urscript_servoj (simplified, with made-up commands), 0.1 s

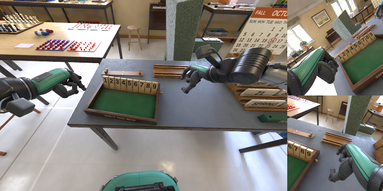R joints 78 81 -58 135 58 -63 80, 513 -208 92, 10 36 -93, 97 -25 1, 32, tips 16 15 109, 16 79 109, 6 44 74, -10 41 66, -21 39 59. L joints 4 61 15 140 60 -50 18, 498 203 107, 34 -28 -90, -83 36 -43, 0, tips 21 -44 80, 17 -47 124, 6 -43 74, -10 -40 66, -22 -39 60. Torso joints 115. Base. Head -5 33. Camera 220 -8 387, 63 -7 -77, -8 -100 3
right: servoj([1.3545, 1.4188, -1.0176, 2.3526, 1.0205, -1.0957, 1.4026])
right: rq_move(170)
right: set_thumb([0.016, 0.015, 0.109])
right: set_index([0.016, 0.079, 0.109])
right: set_middle([0.006, 0.044, 0.074])
right: set_ring([-0.010, 0.041, 0.066])
right: set_little([-0.021, 0.039, 0.059])
left: servoj([0.0768, 1.0588, 0.2705, 2.4390, 1.0558, -0.8657, 0.3106])
left: rq_move(255)
left: set_thumb([0.021, -0.044, 0.080])
left: set_index([0.017, -0.047, 0.124])
left: set_middle([0.006, -0.043, 0.074])
left: set_ring([-0.010, -0.040, 0.066])
left: set_little([-0.022, -0.039, 0.060])
set_torso([0.115])
set_base([0.000, 0.000, 0.0000])
set_head([-0.0858, 0.5744])

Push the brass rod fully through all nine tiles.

halt
